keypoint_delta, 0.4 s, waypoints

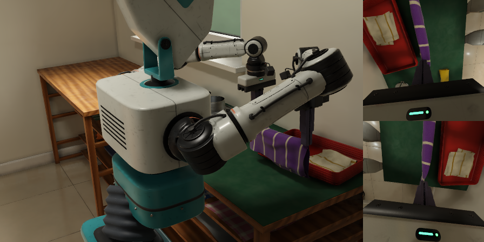R 356 526 1166, 3 100 1, 88 -4 48, 2. L 241 526 1373, 3 100 2, -87 4 -48, 1. Base. Camera 702, -2 35 94, 100 5 0

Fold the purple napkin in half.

R510513500504500504496501500 L508513501507499503499499498 B500500500
